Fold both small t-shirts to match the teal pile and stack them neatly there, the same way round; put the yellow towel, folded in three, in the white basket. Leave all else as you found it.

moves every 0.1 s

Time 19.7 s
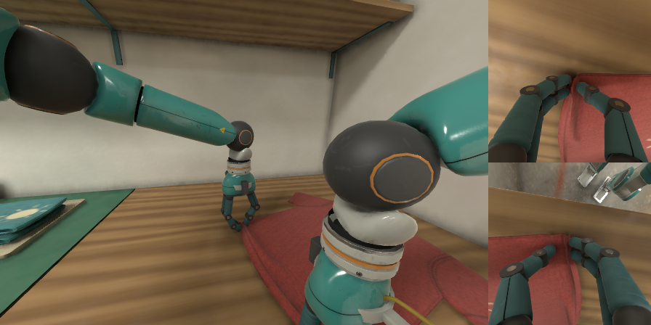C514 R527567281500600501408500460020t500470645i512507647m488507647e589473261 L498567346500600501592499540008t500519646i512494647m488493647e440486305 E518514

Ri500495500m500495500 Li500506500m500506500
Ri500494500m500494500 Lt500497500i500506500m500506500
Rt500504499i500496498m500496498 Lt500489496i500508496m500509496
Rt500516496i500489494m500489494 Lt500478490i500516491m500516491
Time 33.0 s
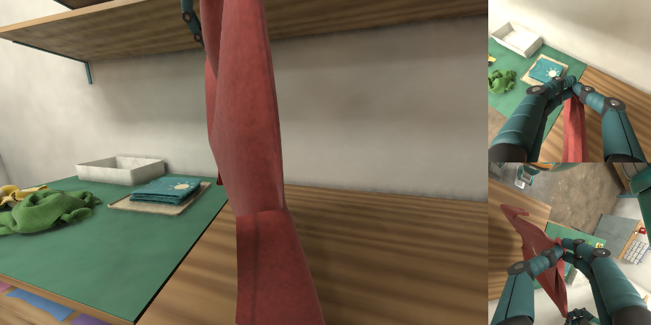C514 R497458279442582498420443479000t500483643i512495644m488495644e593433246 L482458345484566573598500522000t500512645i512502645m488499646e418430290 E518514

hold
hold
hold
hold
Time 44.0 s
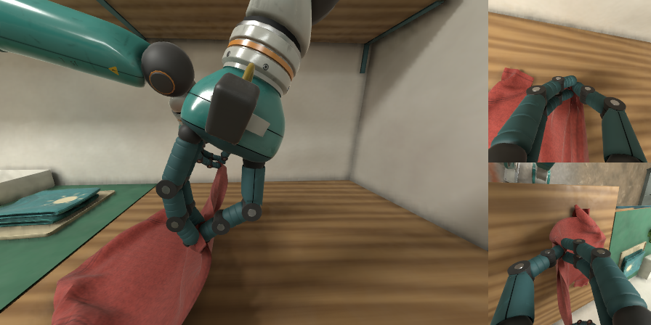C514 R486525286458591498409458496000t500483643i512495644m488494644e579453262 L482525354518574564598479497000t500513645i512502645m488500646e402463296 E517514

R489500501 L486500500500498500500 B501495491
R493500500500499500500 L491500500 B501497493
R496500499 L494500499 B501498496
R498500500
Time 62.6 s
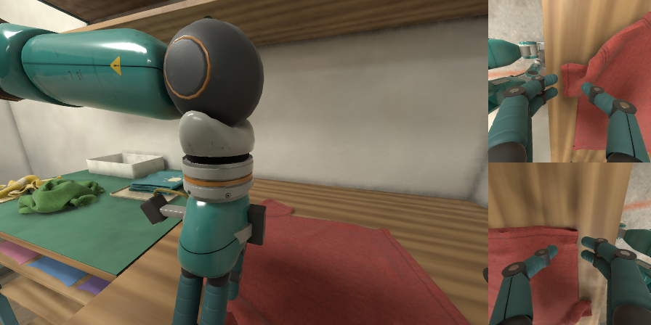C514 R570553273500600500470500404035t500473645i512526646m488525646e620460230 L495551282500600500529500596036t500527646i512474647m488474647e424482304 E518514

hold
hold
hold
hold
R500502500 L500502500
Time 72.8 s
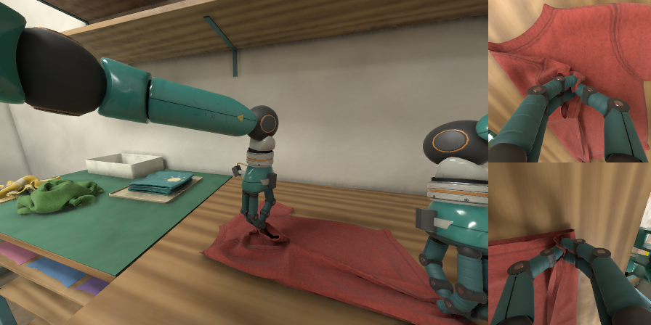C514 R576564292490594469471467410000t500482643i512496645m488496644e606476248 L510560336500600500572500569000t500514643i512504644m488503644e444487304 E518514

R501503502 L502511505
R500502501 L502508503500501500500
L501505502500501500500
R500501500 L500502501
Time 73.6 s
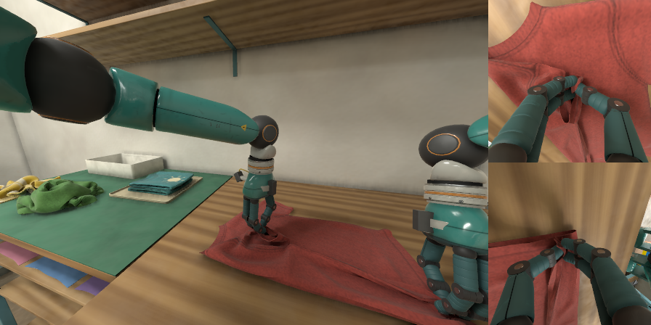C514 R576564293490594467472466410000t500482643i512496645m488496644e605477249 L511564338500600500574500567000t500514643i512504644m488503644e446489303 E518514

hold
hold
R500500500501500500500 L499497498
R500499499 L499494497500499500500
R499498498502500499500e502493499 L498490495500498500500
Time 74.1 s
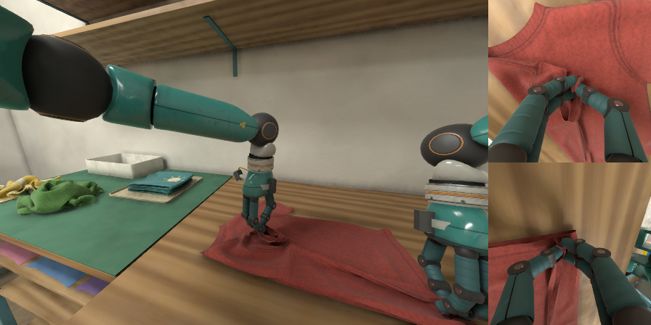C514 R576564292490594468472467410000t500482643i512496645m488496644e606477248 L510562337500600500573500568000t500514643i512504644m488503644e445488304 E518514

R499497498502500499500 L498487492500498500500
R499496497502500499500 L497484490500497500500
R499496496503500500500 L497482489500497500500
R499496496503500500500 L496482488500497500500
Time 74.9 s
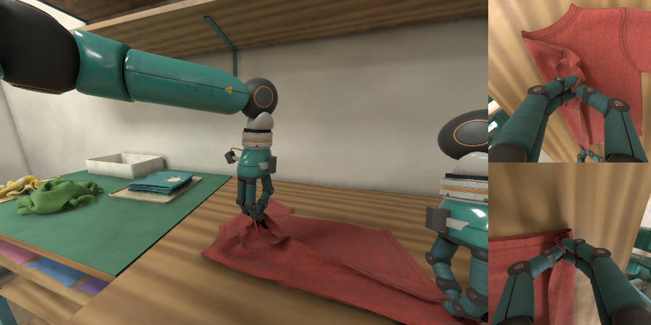C514 R575561290493597477471475408000t500482643i512496644m488496644e610471244 L507548327500600500567500575000t500514643i512504644m488503644e436480305 E518514

R498496495504500499500 L495483486500497500500
R499496495504500499500 L495481485500496500500
R499495496504500499500 L495480485499496500500
R499495496503500499500 L495481484499496500500
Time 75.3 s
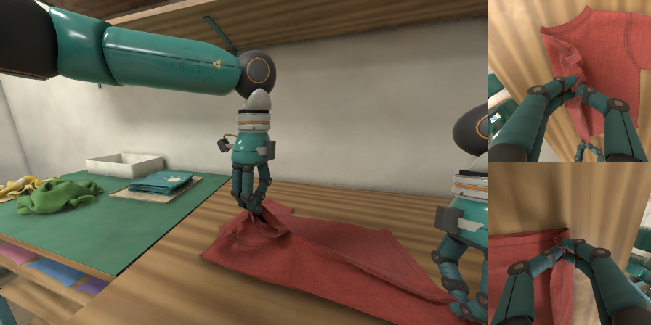C514 R575559288494598482470481406000t500482643i512496644m488496644e612468242 L505540320500600500562500578000t500514643i512504644m488503644e432475305 E518514

R498495495503500499500 L495482484500496501500
R498495495504500499500 L495483484500496501500
R499496494504500499500 L496485484499496500500
R499498494504500499500 L495490484499496500500
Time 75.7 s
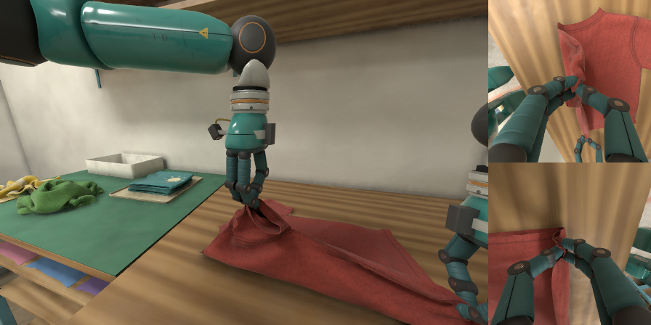C514 R574557286496599488470487405000t500482643i512496644m488496644e614466239 L503533314500600500558500582000t500515643i512504644m488503644e429471305 E518514

R498499493504500499500 L495496484500496500500
R497503491504500498500 L495504483500496500500
R496508489504500498500e503497496 L494511482500497500500
R495512487504500499500e503499496 L493518482499497500500
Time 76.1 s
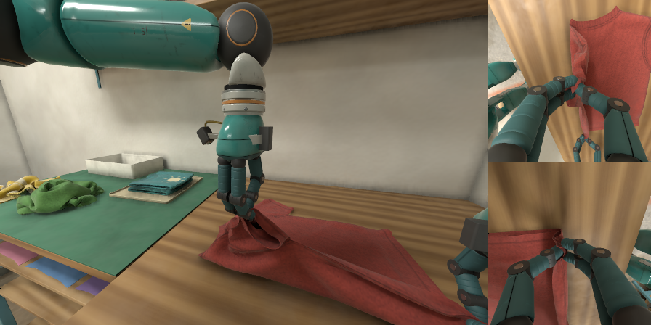C514 R573559282498600494470494405000t500482643i512496644m488496644e616464236 L501535306500600500553500585000t500515643i512504644m488503644e426471304 E518514

R496513488504500499500 L494520483499497500500
R498510492 L497515488500497500500
R500506497 L499508495
R503498506495500501500 L502497507500501500500
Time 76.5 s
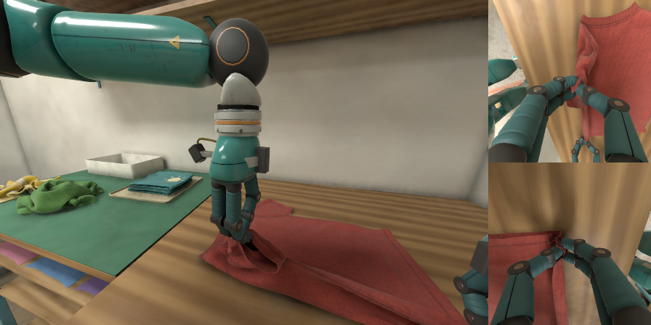C514 R572563279499600496470496405000t500482643i512496644m488496644e617465235 L499541302500600500550500586000t500515643i512504644m488503644e424475304 E518514

R505492514490500503500 L505491516500503500500
R504493514490500503500 L506494519500504500500
R502499509493500502500 L506503517500504500500
R501502505495500502500 L505511516500505500500
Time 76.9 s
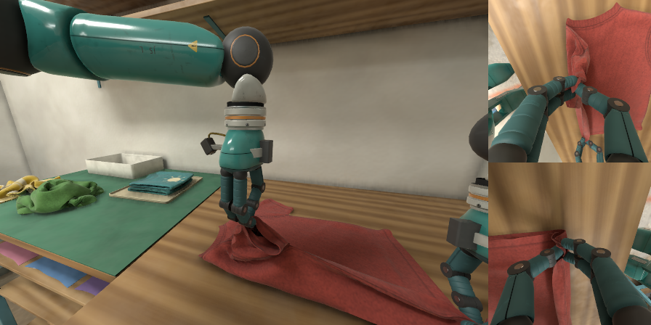C514 R574561284495598483470483406000t500482643i512496644m488496644e614467239 L502540310500600500555500583000t500515643i512504644m488503644e427474304 E518514

R501503504495500502500 L505515515500505500500
R501504503495500501500 L504518515500505500500
R501504503496500501500 L504520515500504500500
R501504503496500501500 L505520515501504500500
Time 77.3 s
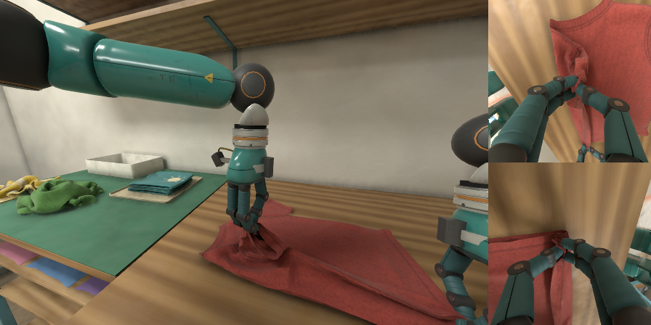C514 R574562285493597477471476407000t500482643i512496644m488496644e612470242 L504548316500600499561501579000t500515643i512504644m488503644e430478305 E518514

R501504503496500502500 L505519515501505500500
R501504503496500502500 L505517515500505500500
R501503504496500501500 L504516515500505500500
R501503504495500501500 L505516515500505499500
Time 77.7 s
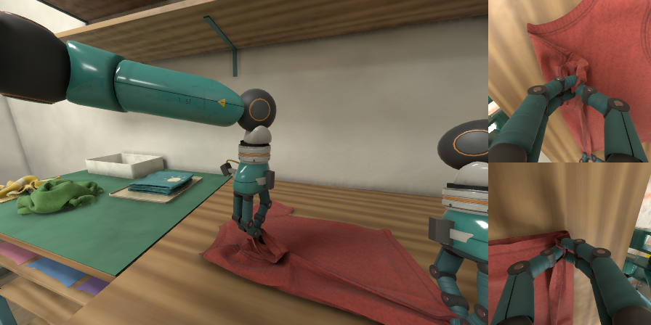C514 R574564287491595471471469409000t500482643i512496645m488496644e610473244 L506555323499600500567501574000t500514643i512504644m488503644e434483305 E518514

R501503504495500501500 L504516515500504499500
R501503503496500501500 L505515515501504500500
R501502503496500501500 L505514515501505500500
R501503503496500501500 L505513513500504500500
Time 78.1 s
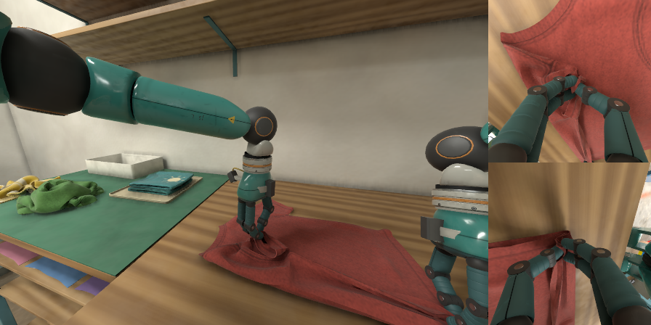C514 R575565288489593464472463412000t500483643i512496645m488496644e607476247 L508561329500600500572500570000t500514643i512504644m488503644e438486304 E518514

R501503503497500501500 L503512512500503500500
R501502502498500501500 L503509509500503500500
R501501501498500500500 L502506506501502500500
R501501501 L501503503
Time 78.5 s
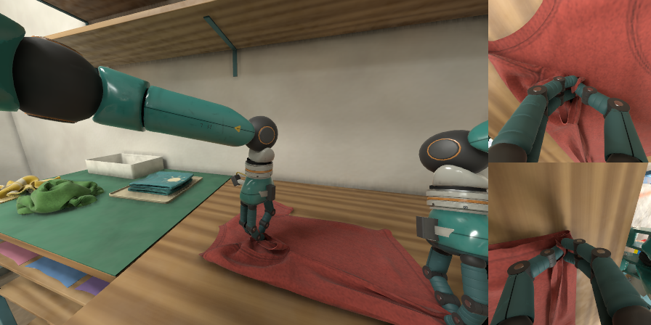C514 R575565288488591461472459413000t500483643i512496645m488496644e605477249 L509565332500600500574500567000t500514643i512504644m488503644e442489304 E518514

hold
hold
hold
L501500502
R501501501 L501500503
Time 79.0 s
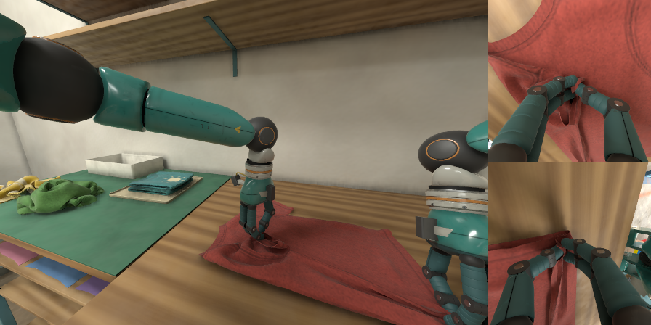C514 R575565289488591461472460413000t500483643i512496645m488496644e605478249 L509565333500600500574500567000t500514643i512504644m488503644e442489304 E518514

R501501502499500501500 L502500505
R501501502 L503501506
R501501503499500500500 L504501508
R501500503498500500500 L504501508
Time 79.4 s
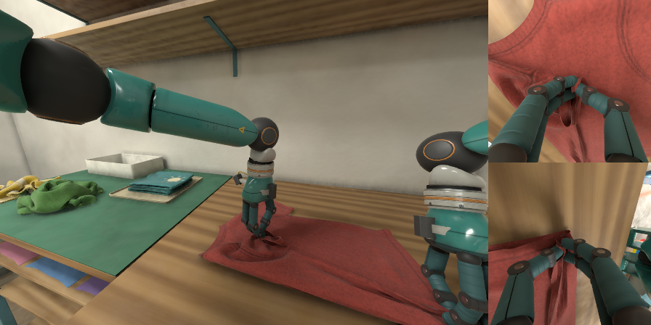C514 R575565290488591460473458413000t500483643i512496645m488496644e604478250 L510565336500600500574500567000t500514643i512504644m488503644e445489304 E518514

R501500503 L503501508
R501501503 L502501507
R501501502499500501500 L502500505
R501501501 L502500504
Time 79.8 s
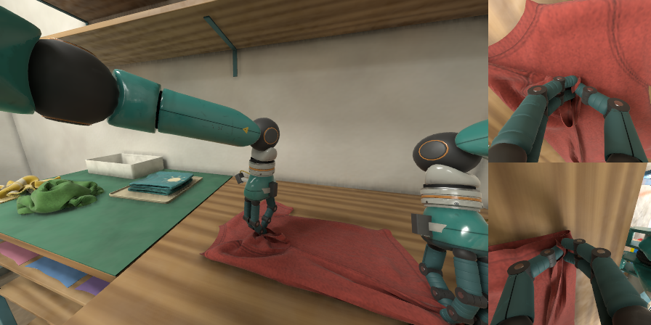C514 R576565290487590458473456414000t500483643i512496645m488496644e603480251 L511565338500600500574500567000t500514643i512504644m488503644e447490303 E518514

hold
hold
hold
R500500501t500520491i500486491m500487492 Lt500481491i500515491m500514492
R501500502t500513496i500498497m500499498 L501499501t500489496i500502497m500502497
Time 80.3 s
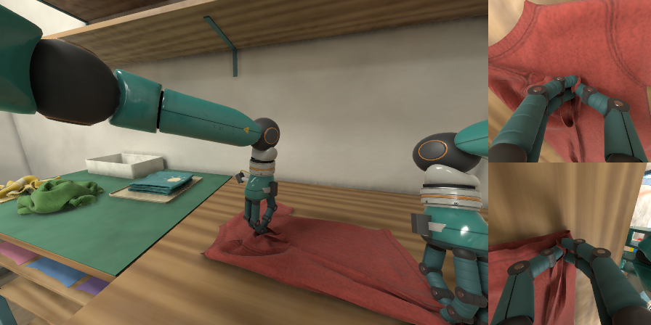C514 R576565291486590458473456414000t500483643i512496645m488496644e603480251 L512565339500600500574500567000t500514643i512504644m488502644e448490303 E518514

R501499502t500502500i500515501m500515502e498496502 Lt500501501i500485501m500486501
R501499502t500496502i500520501m500521502 L501499501t500507503i500480502m500479502
Rt500494503i500523502m500523503 L500499501t500509503i500477502m500478502
R500499501t500494502 L501499501i500484502m500485502
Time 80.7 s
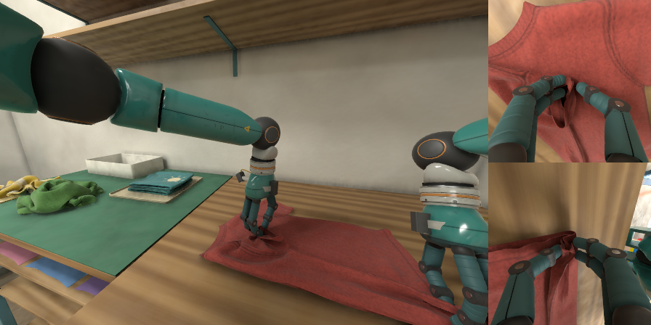C514 R576565291487590458473456414018t500481645i512516646m488517646e602479251 L512565339500600500574500567020t500520645i512484646m488483646e448489303 E518514

Ri500507501m500507501 Lt500503501i500493501m500494501
Rt500497501m500501500
L500500500
Rt500497501 Lt500499500
Rm500499500
hold
Rt500493500i500504500m500503500 Lt500504500i500497500m500496500
R500498501501500499500t500490500i500506500m500506500 L501497501t500506500i500494500m500494500
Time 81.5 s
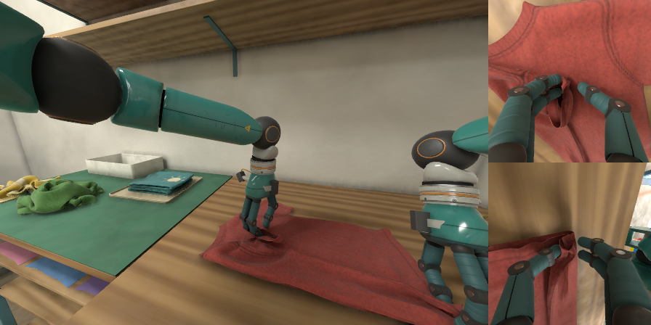C514 R576564291487590458473456414025t500479645i512521647m488521647e602479252 L512565339500600500574500567025t500522646i512479647m488480647e448489303 E518514

R501494503503500499500t500489500 L502493502i500495500
R502490504505500498500t500491501i500503500 L503489503
R502487505506501498500t500497500m500501500 L503486504500501500500
R501486505507504497500t500502500 L502484503500505500500
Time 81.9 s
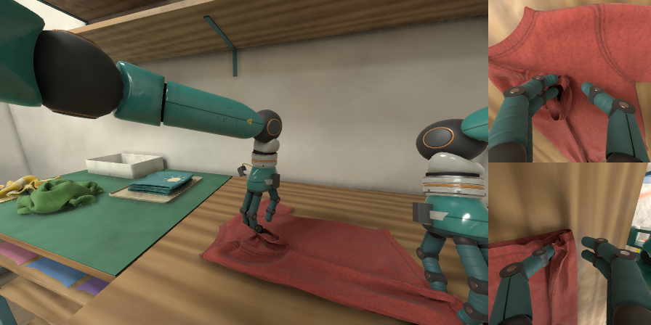C514 R577561293489593464472463412040t500468646i512526647m488526647e604475250 L513560340500600500574500567036t500527646i512474647m488474647e449487303 E518514

R501485505507508496500t500504500 L501484501500509500500
R501486504507512495500 L501484501500512500500
R502487503506514495500 L500485501499514500500
R502488503506515495500t500501500 L499486501499514500500
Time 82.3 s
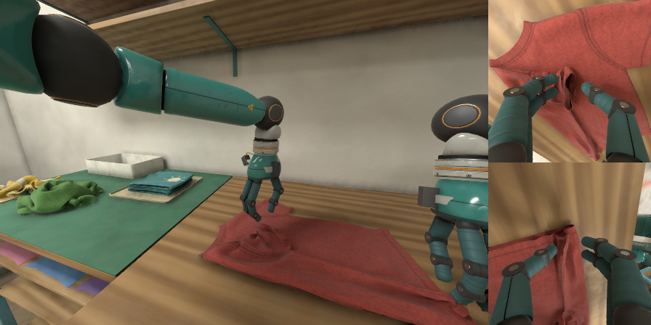C514 R577555295491596475456474414037t500472646i512526647m488526647e608469246 L513554341500600500584500554036t500527646i512474647m488474647e449483304 E518514

R502488503506515495500e505483493 L499487501500514500500
R501489503506514495500 L500488501500515500500
R501491502505514495500 L499489500500515500500
R501494501505512495500 L499492500500513500500
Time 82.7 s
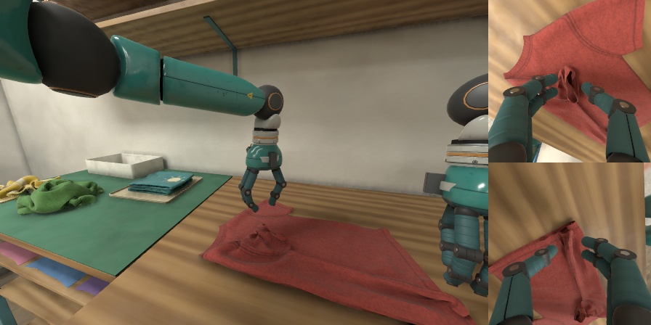C514 R578550297494599486436485424036t500472646i512526647m488526647e610462243 L513548341500600500594500534036t500527646i512474647m488474647e448480304 E518514

R501495500504510496500 L499494501500511500500
R500496500503508497500 L499496501500508500500
R500498500502506498500 L499497501500505500500
R500500500501503499500 L499499500500503500500
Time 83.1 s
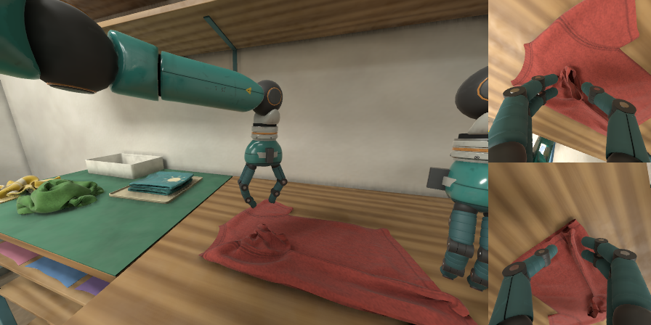C514 R578549297497600491427492432036t500473646i512526647m488526647e611460242 L513546341500600500598500522036t500527646i512474647m488474647e448479304 E518514

R500500500
L500500500
hold
Rt500504500i500496500m500495500 L500500499t500495500i500505500m500504500
R499500499501498500500t500512500i500488500m500488500 L499500496500498500500t500488500i500512500m500512500
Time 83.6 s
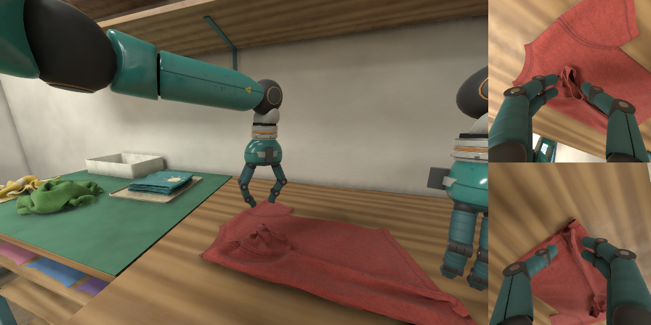C514 R578549297497600492426492433033t500474646i512524647m488524647e611460241 L512546341500600500598500521032t500525646i512476647m488476647e448479304 E518514

R498500498501497500500t500507498i500495499m500495499 L497501493500495500500t500492498i500506499m500505499
R497500498501495500500t500502500i500498500m500497500 L494501488500492500500t500497500i500503500m500502500
R496501498501493500500t500503500i500498500m500498500 L493501485500490500500t500498500i500502500m500502500
R496502496502491500500t500511497i500491498m500490498 L492502482500487500500t500489497i500509498m500509498
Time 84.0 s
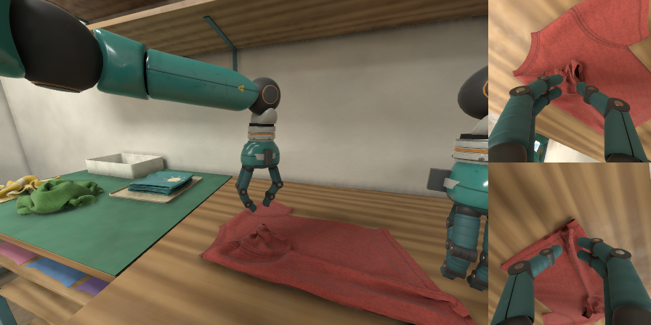C514 R577549296498600493433494426020t500481645i512519647m488518647e611459241 L510546336500600501594500534019t500518646i512482647m488481646e443479305 E518514

R495503496502489500500t500502500i500497500m500497500 L491503479499485500500t500497500i500503500m500503500
R495504496502489500500t500504499i500497499m500496499 L491504479499485500500t500496499i500504499m500503499
R495505496502489500500t500510496i500492497m500491497e500498500 L491504481500485500500t500490496i500509497m500508498
R496506496502489500500t500501500i500499500m500498500 L492505483500485500500t500502501i500499501m500501501
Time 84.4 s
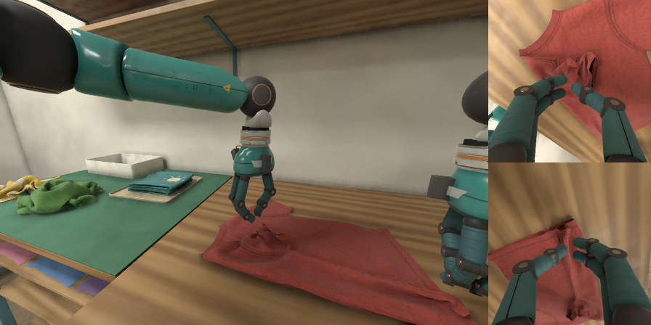C514 R575551294499600496446496416003t500491642i512511644m488510645e612459240 L506548327500600501584500554002t500508643i512490645m488489645e436479305 E518514

R496505497502489500500t500506498i500494499m500494498 L493506484500484500500m500499501
R496506496502489500500t500493503i500504502m500505502 L493506486500484500500i500495502
R496507497503489500500i500503502 L494507487499485500500
R495508496502491500500 L495509488499487500500
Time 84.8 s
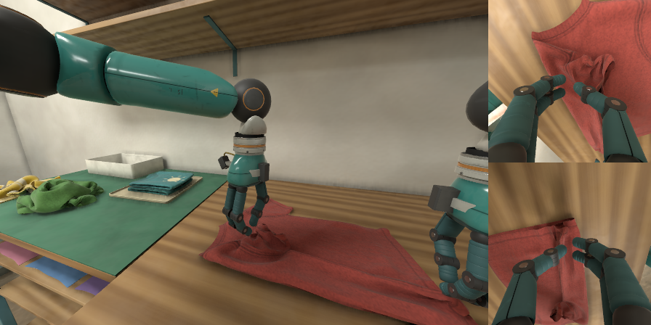C514 R573553293500600500460500408009t500486645i512513646m488512646e613460240 L503551321500600500570500572012t500515645i512486647m488486646e431481305 E518514

R495509497501493500500 L495512489500490500500
R496511497500494500500 L495516490500492500500
R497513497500495500500 L496519491500493500500e498506499
R498515499500496500500 L498520494500494500500
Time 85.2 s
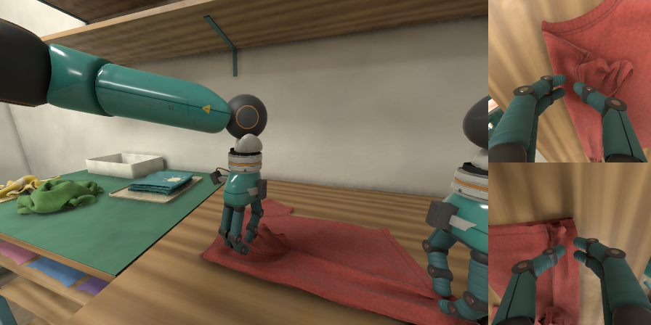C514 R572558292500600500468500405012t500485645i512514647m488513646e612463241 L502558317500600500561500579012t500515645i512486647m488486646e429483304 E518514

R498516499500497500500 L499519497500496500500
R499516499 L499518499
R500514500 L500515501500499500500
R500512500 L500512500
